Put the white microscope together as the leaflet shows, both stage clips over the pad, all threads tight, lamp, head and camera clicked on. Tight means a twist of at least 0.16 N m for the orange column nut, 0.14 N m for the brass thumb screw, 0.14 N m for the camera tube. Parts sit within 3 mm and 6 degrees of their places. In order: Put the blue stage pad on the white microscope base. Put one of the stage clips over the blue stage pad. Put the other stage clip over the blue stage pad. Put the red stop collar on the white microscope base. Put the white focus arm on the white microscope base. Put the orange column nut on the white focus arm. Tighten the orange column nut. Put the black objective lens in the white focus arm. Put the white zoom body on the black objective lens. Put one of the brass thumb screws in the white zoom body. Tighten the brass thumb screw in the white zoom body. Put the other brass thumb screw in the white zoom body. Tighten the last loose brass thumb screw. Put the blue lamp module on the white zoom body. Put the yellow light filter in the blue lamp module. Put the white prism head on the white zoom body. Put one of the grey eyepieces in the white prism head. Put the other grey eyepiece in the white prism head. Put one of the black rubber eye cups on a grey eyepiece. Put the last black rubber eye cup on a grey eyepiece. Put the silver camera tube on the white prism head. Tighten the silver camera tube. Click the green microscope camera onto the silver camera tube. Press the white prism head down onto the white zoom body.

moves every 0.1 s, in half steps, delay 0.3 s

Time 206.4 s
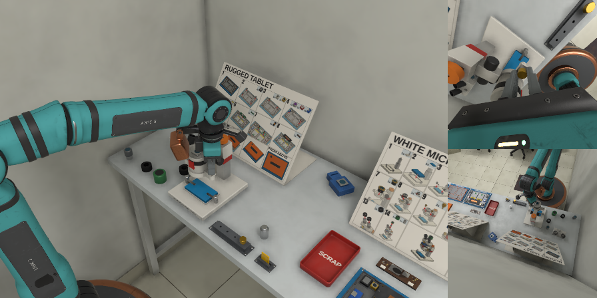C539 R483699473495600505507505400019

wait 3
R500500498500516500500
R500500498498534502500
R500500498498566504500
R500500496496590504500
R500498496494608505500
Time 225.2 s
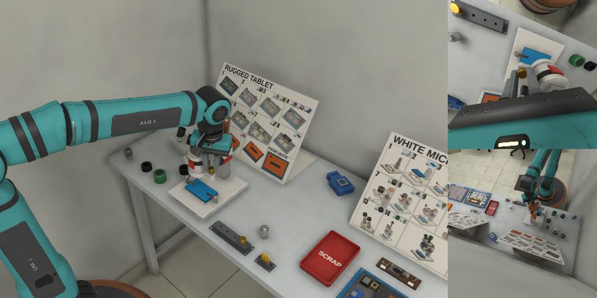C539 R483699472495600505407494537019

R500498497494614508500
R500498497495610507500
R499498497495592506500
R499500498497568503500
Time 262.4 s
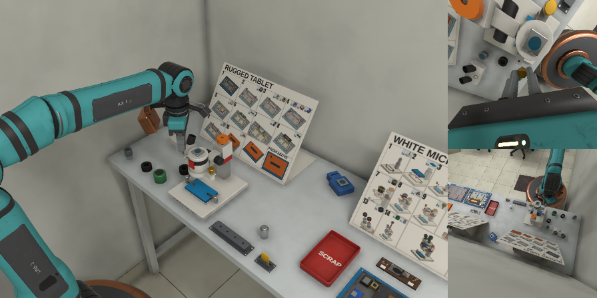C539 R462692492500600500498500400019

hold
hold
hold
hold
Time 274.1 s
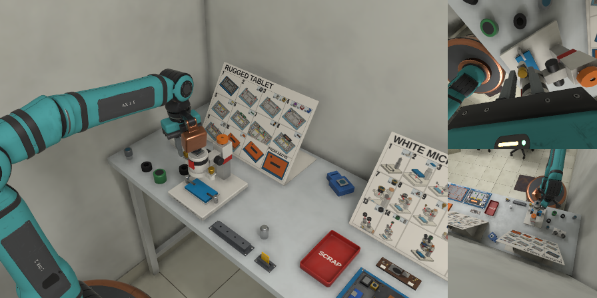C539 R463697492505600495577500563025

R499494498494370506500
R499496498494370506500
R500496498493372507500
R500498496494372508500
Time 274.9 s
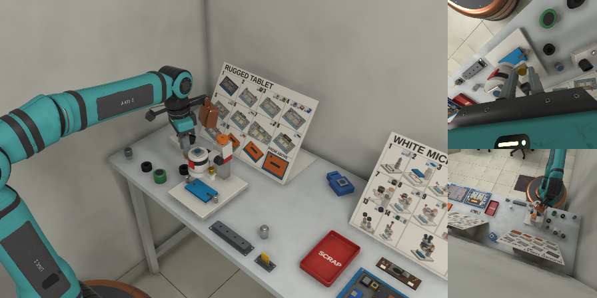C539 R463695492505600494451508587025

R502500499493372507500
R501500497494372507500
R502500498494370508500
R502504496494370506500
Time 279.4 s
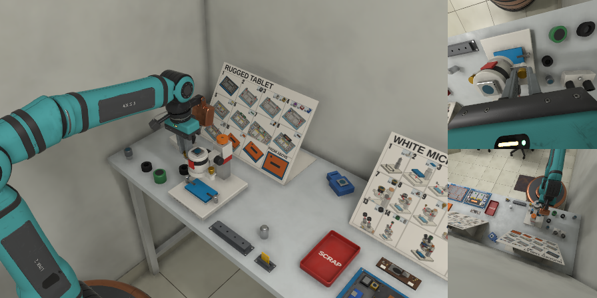C539 R463698492505600495432507573019

R499498497506620494500
R500498498505620495500
R500498498506620494500
R500498498505618495500
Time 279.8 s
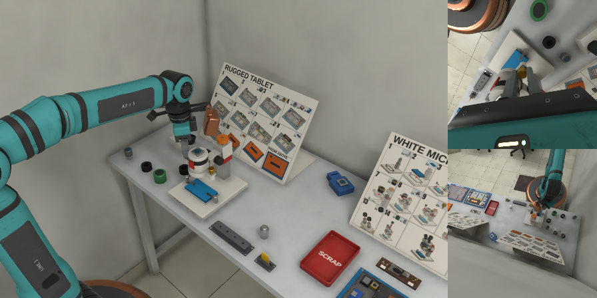C539 R463698492505600495503505600019

R501498497506618493500
R501498497506618494500
R500498497508618493500
R500500497506616492500
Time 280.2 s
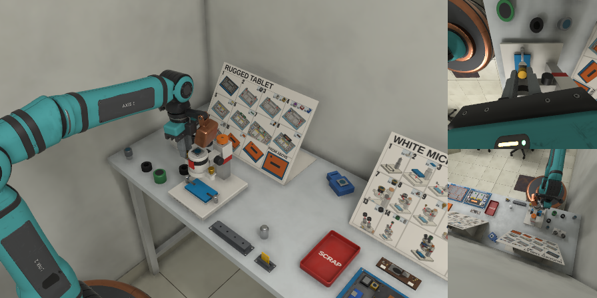C539 R463698492505600495559501581019

R499500497506596494500
R501500498504572495500
R500500498502542498500
hold
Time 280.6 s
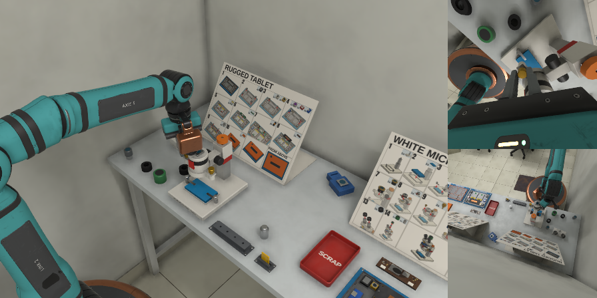C539 R463698492505600495596496526019

hold
hold
hold
R500500498502500498514
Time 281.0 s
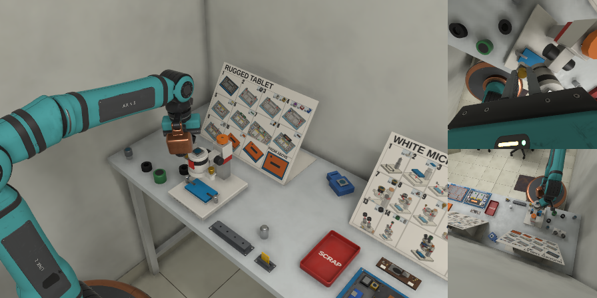C539 R463698492505600494600495502019

R500500498502500498506
hold
R500498496500500500500
hold
hold
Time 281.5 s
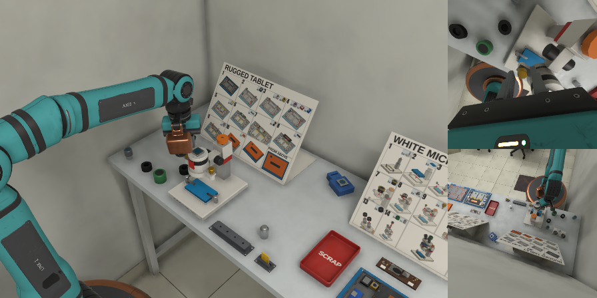C539 R463698492505600495600495501025

hold
R500498498500484500500
R500498498498462502500
R500496498496430504500
R500492498495402506500
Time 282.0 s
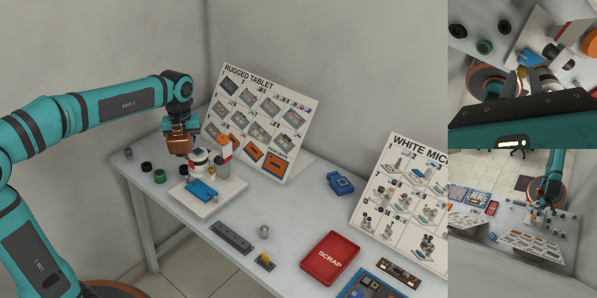C539 R463698492505600495600495503025

R498488498495382507500
R499486497494374506500
R498486499494372506500
R498488499495372506500
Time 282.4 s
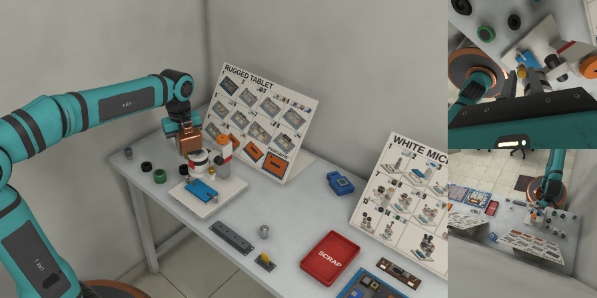C539 R463697492505600495587498550025

R499492498494372505500
R501496497494372506500
R501498497494372506500
R499498496493372507500
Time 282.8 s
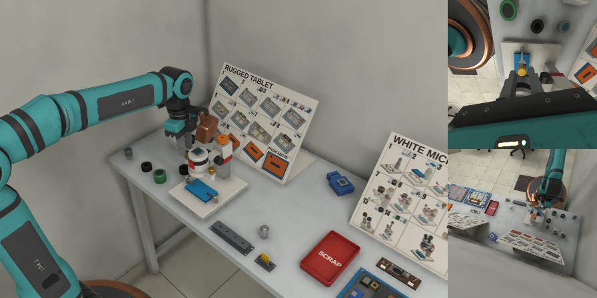C539 R463695492505600495531503595025

R500498496494372508500
R499498498494372507500
R499500497495372506500
R500500497494372505500
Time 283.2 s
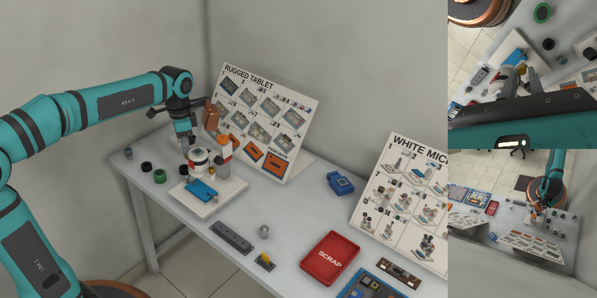C539 R463695492505600494467507594025

R499500496493372507500
R499500496493372507500
R501500497492372508500
R500500498493372508500
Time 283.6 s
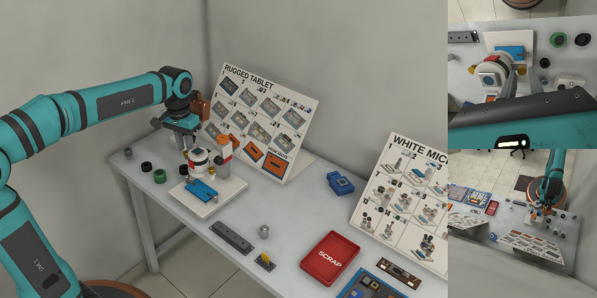C539 R463695492506600495408508538025

R500502498494372508500
R498506498495372507500
R499510496494372506500
R499512497493372508500
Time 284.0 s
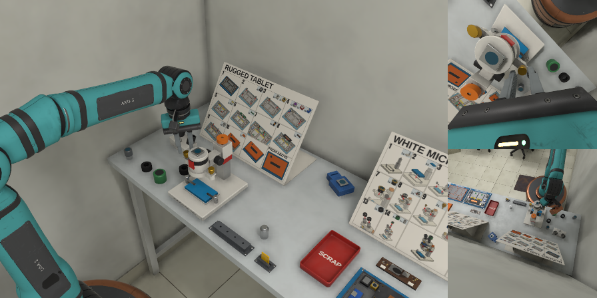C539 R463695492506600494403504475025

R500512497492372506500
R500510497493376508500
R500506496494398505500
R501502496495424504500
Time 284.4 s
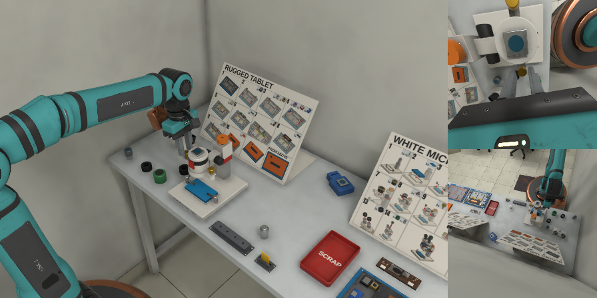C539 R463697492506600495454498411025

R501500496498456502500
hold
hold
R500500498500498500500
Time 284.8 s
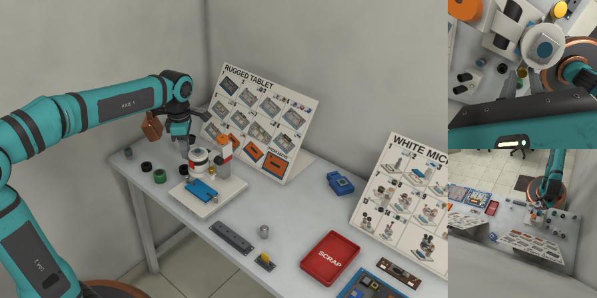C539 R463698492506600495499495400025

hold
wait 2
R500498498500500500496
hold
R500498498500500500496
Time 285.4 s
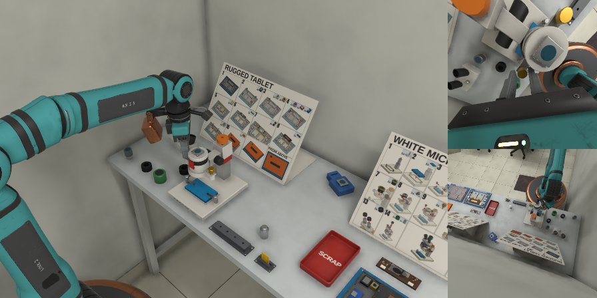C539 R463698492505600495505495400025

hold
R500500498500500500496
hold
R500500498500500500496
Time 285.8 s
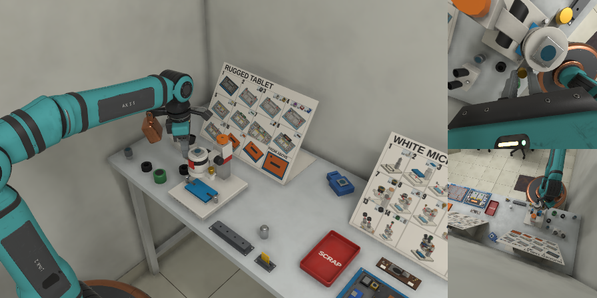C539 R463698492505600495505495400019

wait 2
R500500498502516500500
R500500496502534498500
R500500496504566496500
R500498498506592494500
R500498496505608493500
R499498496507616494500
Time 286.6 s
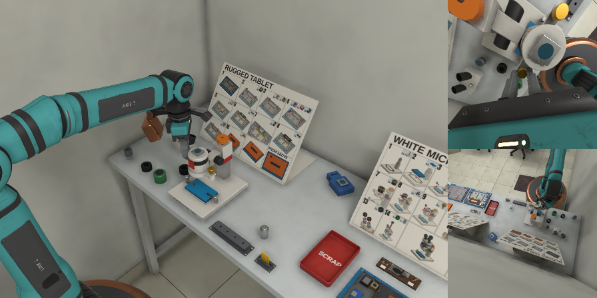C539 R463698492505600495494495400019

R498500496508618494500
R498500497507618493500
R500500497507618493505
R500500497508618493500
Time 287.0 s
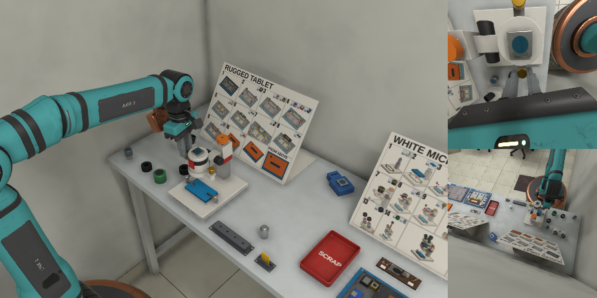C539 R463698492505600494431500428019

R499498497508620493500
R499498498507620492500
R498498498507618493500
R500498496506618492500
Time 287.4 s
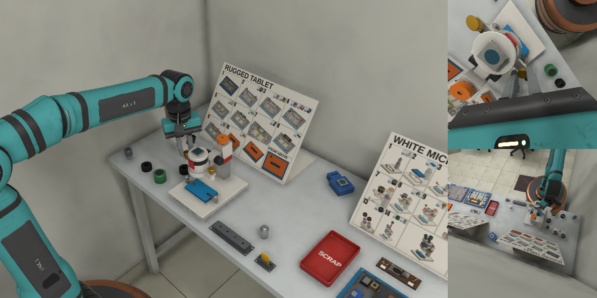C539 R463698492505600495402504479019

R499498496506618492500
R498498496506618493500
R500500496506618491500
R500500497506620492500
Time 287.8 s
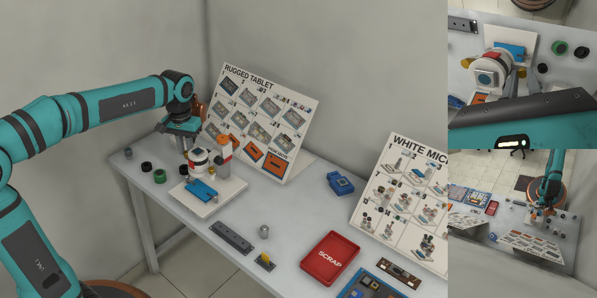C539 R463698492505600495411507546019

R500500497506620492500
R499500497506620494500
R499500497506618494500
R499500496505618495500
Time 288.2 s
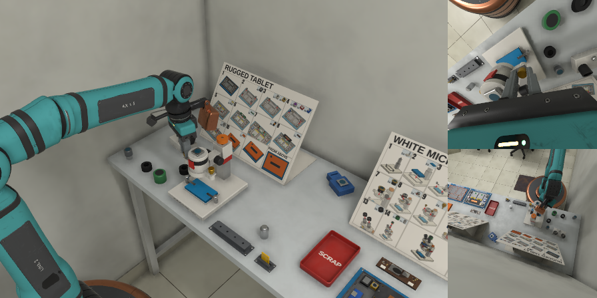C539 R464698492505600495461507592019

R498500496506618494500
R499500496505618495500
R499498498506618493500
R499498498506620494500
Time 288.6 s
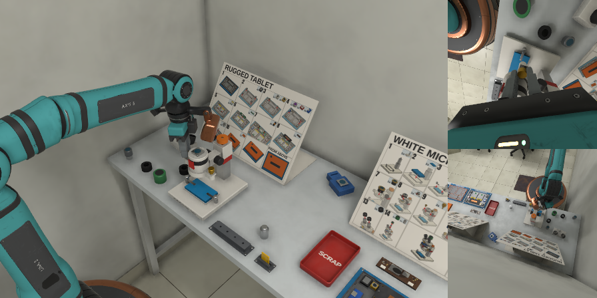C539 R463698492505600495536503593019

R500498497508620493500
R500498497507616495500
R499498497507596495500
R499498497503570497500
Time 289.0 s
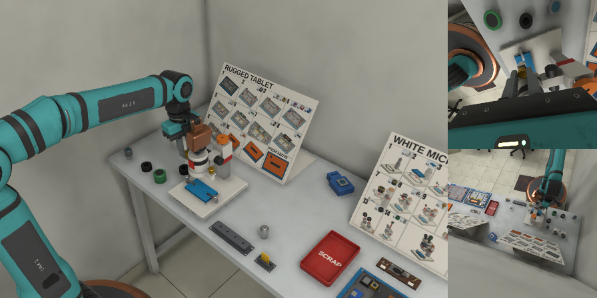C539 R463698492505600494587498549019

R500498498503542496500
hold
hold
hold
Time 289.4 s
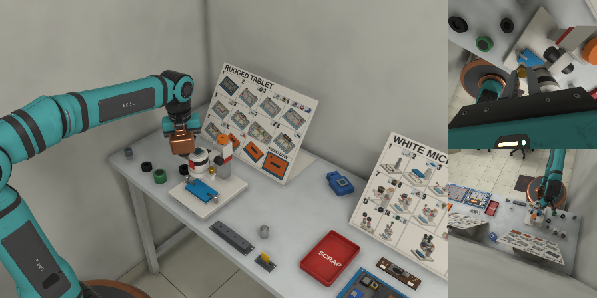C539 R463698492505600494600495505019

hold
R500498498500500500514
R500498498500500500506
R500500496500500500496
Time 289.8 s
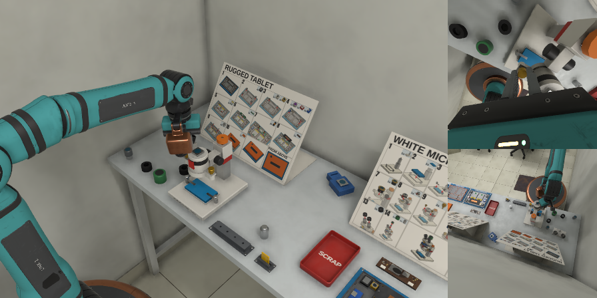C539 R463698492505600495600495501019

hold
hold
hold
hold
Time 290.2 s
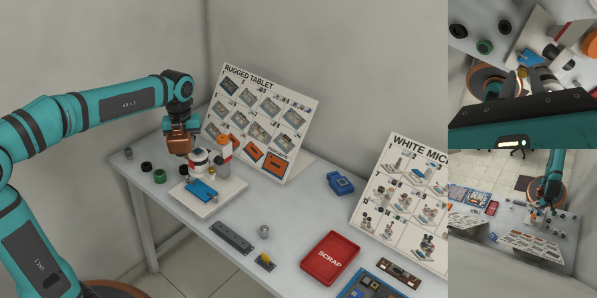C539 R463698492505600494600495501027

R500498498502500500503
hold
R500498498500500500496
hold
hold
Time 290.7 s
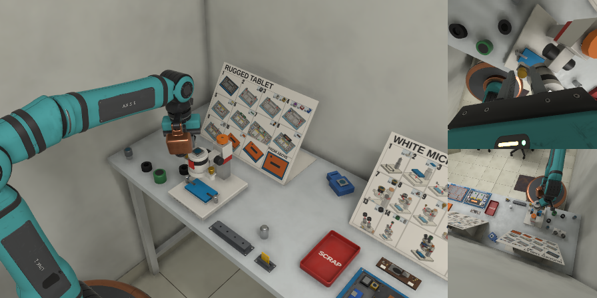C539 R463698492505600495600495501030

hold
R498500496500484500500
R498500496500462502500
R498496496498430504503
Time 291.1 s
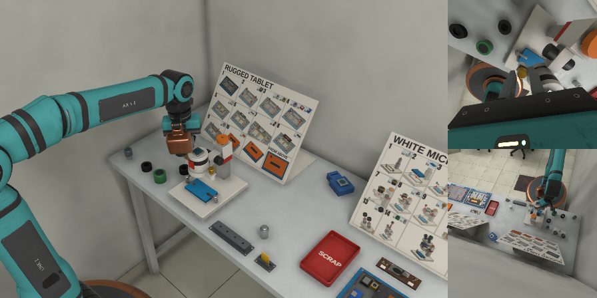C539 R463698492505600494600495501026

R500492498495402506500
R500488498493382505496
R501488498494374506500
R499486497494372506500
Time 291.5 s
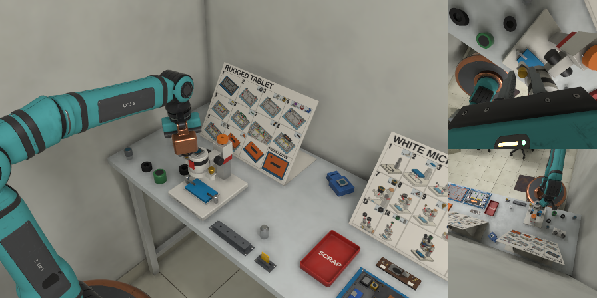C539 R463698492505600495596497526029

R498488499495372506500
R499490498494372505500
R499494498494372506500
R499498496494372506500
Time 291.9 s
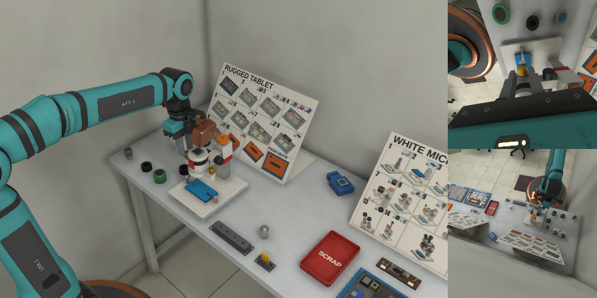C539 R463696492505600495548502588025

R499498496493372507500
R500498496494372508500
R500498498494372507500
R501500498495372506500
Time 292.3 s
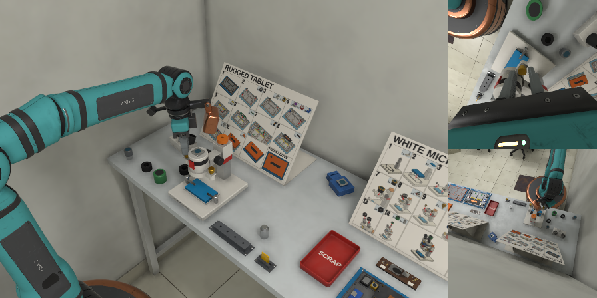C539 R463695492505600494476507597025

R500500497495372507500
R499500496493372507500
R499498496493372507500
R499498498492372508500
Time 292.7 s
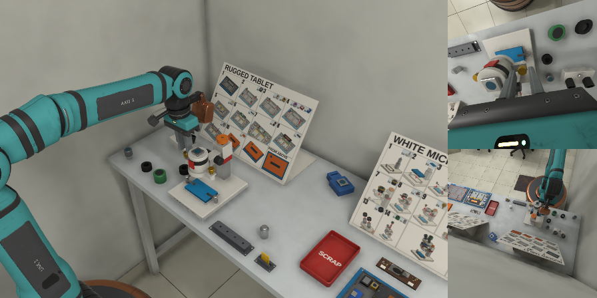C539 R463695492506600495417508555025

R500500498493372508500
R500502498494372506500
R501506496495372507500
R501508496494372506500
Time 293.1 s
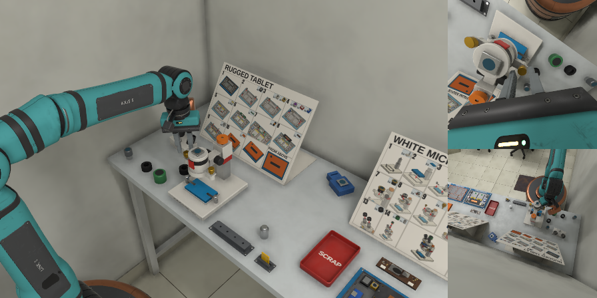C539 R463695492506600494401505484025

R502512497493372508500
R500512497492372506500
R500510497492376506500
R499506498494398505500
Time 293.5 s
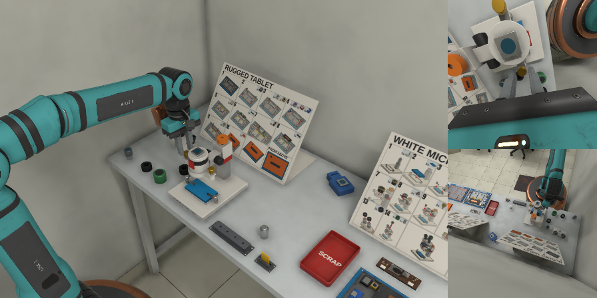C539 R463697492506600495438500422025

R499502498495424506500
R500500498498456502500
hold
R500500498500492500500
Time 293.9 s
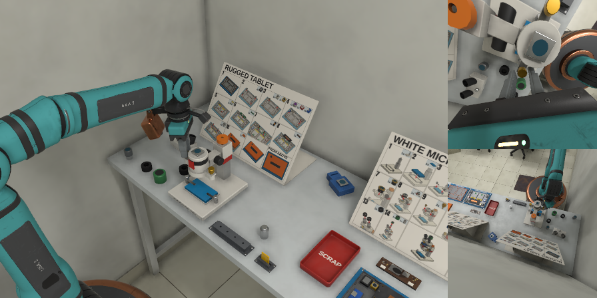C539 R463698492506600495491496401025

hold
hold
hold
R500498496500502500496
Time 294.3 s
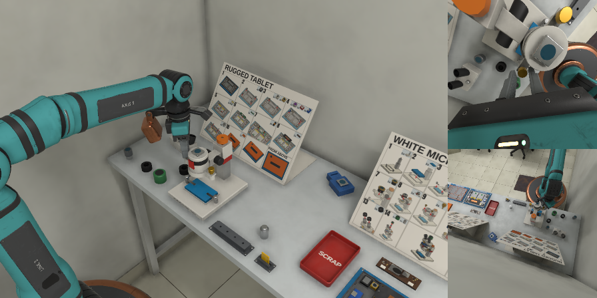C539 R463698492506600495505495400025

hold
R500500496500500500496
hold
R500500498500500500496
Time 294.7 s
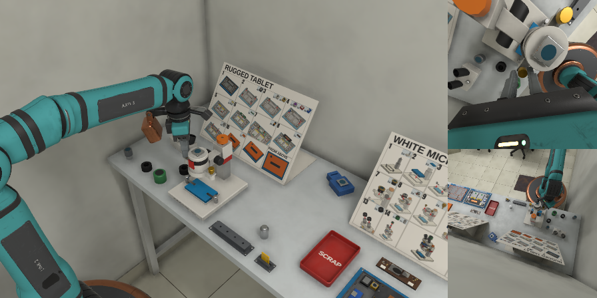C539 R463698492506600495505495400021

hold
R500500498500500500496
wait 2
R500500498502516500500
R498500498502534498500
R500500498504566496500
R500500498506590494500
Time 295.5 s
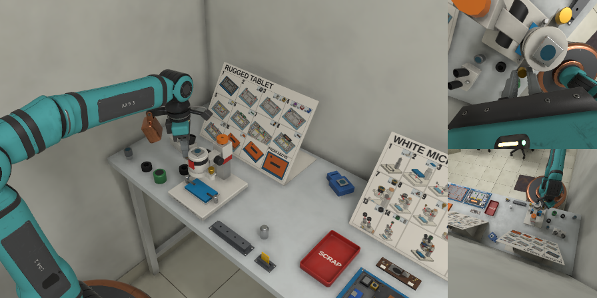C539 R463698492506600495505495400019

R500500498507608495500
R499500498507616494500
R501500497508618494500
R501500497507618493500
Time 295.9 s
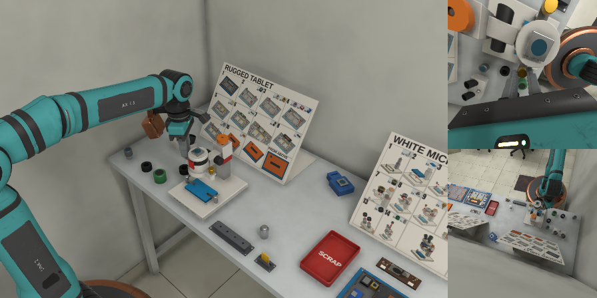C539 R463698492506600494467497406019

R500500497507618493505
R500500497508618493500
R499500497508620493500
R501498498507620492500
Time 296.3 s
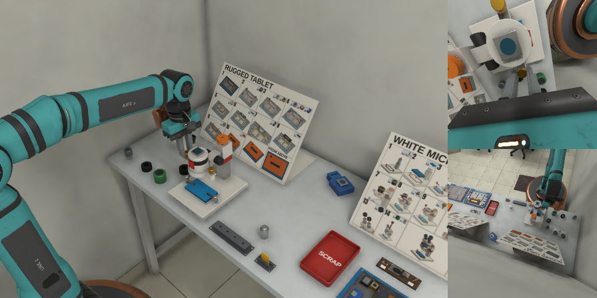C539 R463698492505600494415501447019

R500498496507620493500
R500500496506618492500
R499500496506618492500
R498500496505618491500
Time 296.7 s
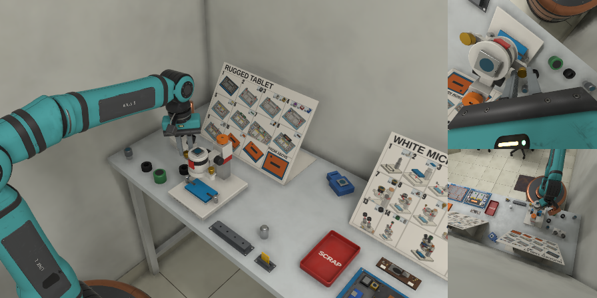C539 R463698492505600495401505514019

R498500497505618492500
R497498497505618493500
R497498498505618494500
R497498496506620494500
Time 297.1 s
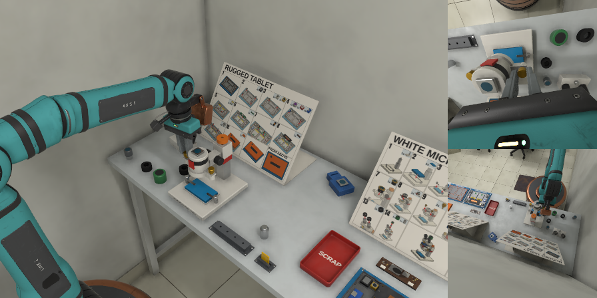C539 R464698492505600495426507567019

R499498497506620494500
R499498496507618493500
R498498496506618494500
R499498496507618494500
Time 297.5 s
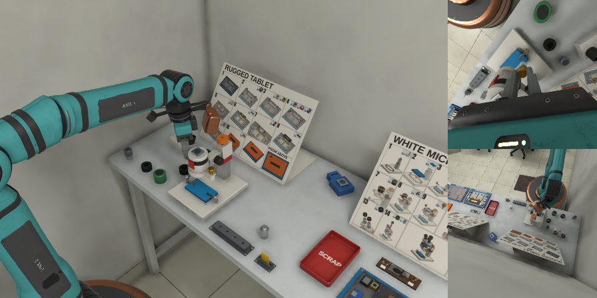C539 R464698492505600495486506599019

R499498496507618495500
R499498498506618494500
R500498497506620495500
R500498497505616494500
